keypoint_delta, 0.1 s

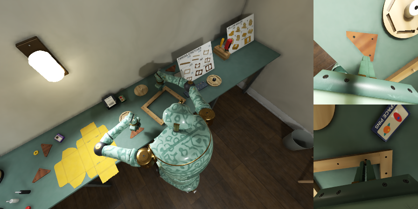R -61 1169 867, 0 100 0, 64 0 77, 6. L -272 1144 446, 0 100 -1, 26 1 97, 0. Base. Camera 1999, -8 86 51, 100 9 0

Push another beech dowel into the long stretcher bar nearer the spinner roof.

R501504500503499506495499496 L500500500500500500500500500 B500500500
